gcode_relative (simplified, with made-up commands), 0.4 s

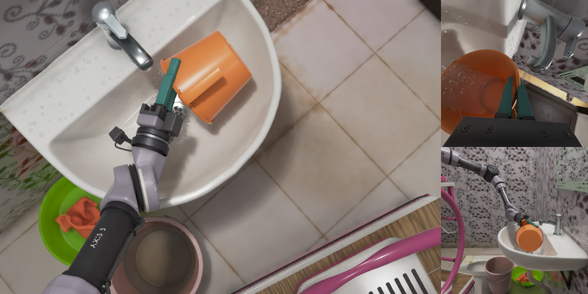R 210 -781 752, -66 -74 -14, 18 -33 93, 7. Camera 257 -504 1547, -7 -13 -99, -90 45 0

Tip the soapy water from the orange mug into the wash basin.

G91 G1 X-0.1 Y8.3 Z2.5 A-3.6 B-4.4 C-3.6 S0.3
